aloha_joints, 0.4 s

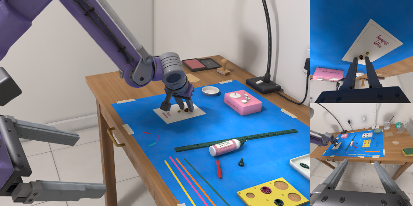R joints 8 -2 111 59 72 114, 442 -48 1052, 35 76 -54, 76 -57 -31, 80. L joints 39 43 139 -24 60 55, 378 661 766, 5 59 -80, -100 8 0, 22. Torso joints 289. Camera 670 -362 1339, -33 82 -47, 93 37 0
[0.686, 0.750, 2.428, -0.426, 1.053, 0.961, 0.28, 0.138, -0.034, 1.930, 1.028, 1.255, 1.993, 1.00, 0.289]

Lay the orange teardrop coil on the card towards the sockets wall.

[0.686, 0.750, 2.427, -0.427, 1.053, 0.962, 0.11, 0.138, -0.034, 1.930, 1.028, 1.256, 1.993, 1.00, 0.289]
